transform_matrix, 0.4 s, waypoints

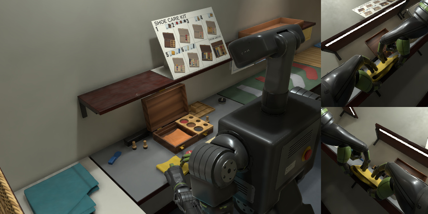R 433 -57 8, 64 31 -71, 64 30 71, 33, tips 15 22 124, 24 70 125, 6 71 125, -10 40 66, -21 39 59. L 430 16 6, 63 -30 -71, -65 30 -70, 32, tips 16 -22 124, 23 -69 126, 6 -70 125, -10 -40 66, -21 -39 60. Base. Camera -331 658 913, 69 -54 -48, -64 -77 -6
right matrix: -0.434 0.639 0.635 0.433 0.901 0.301 0.313 -0.057 0.009 0.708 -0.706 0.008; gripper: 0.033; thumb: 0.015 0.022 0.124; index: 0.024 0.070 0.125; middle: 0.006 0.071 0.125; ring: -0.010 0.040 0.066; little: -0.021 0.039 0.059
left matrix: -0.423 -0.651 0.631 0.430 -0.906 0.296 -0.302 0.016 0.009 -0.699 -0.715 0.006; gripper: 0.032; thumb: 0.016 -0.022 0.124; index: 0.023 -0.069 0.126; middle: 0.006 -0.070 0.125; ring: -0.010 -0.040 0.066; little: -0.021 -0.039 0.060
base: 0.000 0.000 0.000

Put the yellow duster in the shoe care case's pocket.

right matrix: -0.433 0.639 0.636 0.431 0.901 0.300 0.313 -0.058 0.009 0.708 -0.706 0.011; gripper: 0.022; thumb: 0.015 0.028 0.124; index: 0.024 0.063 0.125; middle: 0.006 0.064 0.125
left matrix: -0.423 -0.650 0.631 0.427 -0.906 0.297 -0.301 0.018 0.009 -0.699 -0.715 0.009; gripper: 0.018; thumb: 0.015 -0.028 0.124; index: 0.023 -0.059 0.126; middle: 0.006 -0.061 0.125
